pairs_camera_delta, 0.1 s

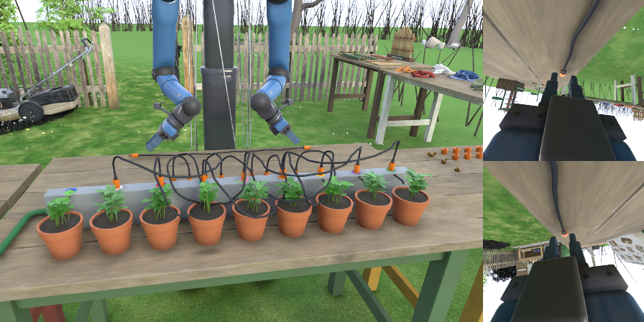R -353 -59 1290, -74 66 14, 18 39 -90, 24. L 221 -88 1381, 67 63 40, -16 -40 90, 24. Base. Camera 518, 2 -91 -40

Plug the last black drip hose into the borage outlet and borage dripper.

R: position x=-13 y=+3 z=-2 rotation rx=+0.4 ry=+0.2 rz=+0.7 | L: position x=+11 y=+2 z=+3 rotation rx=+0.2 ry=+0.4 rz=-0.9 | base forward=+0 left=+0 turn_left=+0.0
